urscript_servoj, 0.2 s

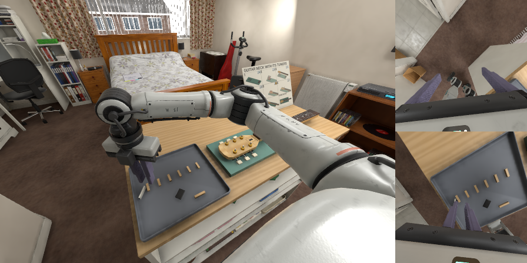R joints 86 19 -82 95 -93 98 117, 444 -44 74, 0 -1 -100, -66 -75 1, 22. L joints 122 59 -104 99 -72 101 -92, 440 322 201, -1 0 -100, 74 -68 0, 128. Torso joints 366. Base. Camera 143 -46 467, 66 -42 -62, -54 -84 0
servoj([1.5096, 0.3368, -1.4233, 1.6545, -1.6163, 1.7102, 2.0346]) # right
rq_move(212) # right
servoj([2.1248, 1.0254, -1.8175, 1.7298, -1.2516, 1.7580, -1.6135]) # left
rq_move(0) # left
set_torso([0.366])
set_base([0.000, 0.000, 0.0000])

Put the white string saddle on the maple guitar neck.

servoj([1.4667, 0.2827, -1.4575, 1.6067, -1.6687, 1.6577, 2.0206]) # right
servoj([2.1255, 1.0247, -1.8169, 1.7295, -1.2503, 1.7585, -1.6130]) # left
